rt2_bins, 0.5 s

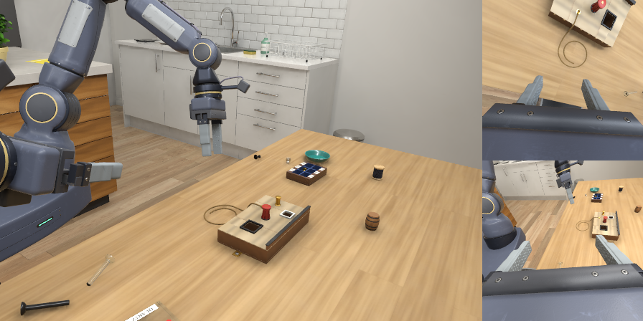R 468 -73 1072, -19 91 -36, 98 18 -6, 110. L 436 336 950, 24 -23 -94, 16 -95 27, 66. Camera 860 -376 1268, -40 83 -38, 89 45 5

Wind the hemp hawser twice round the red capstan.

0 128 128 128 128 128 128 0 146 118 122 149 126 135 102
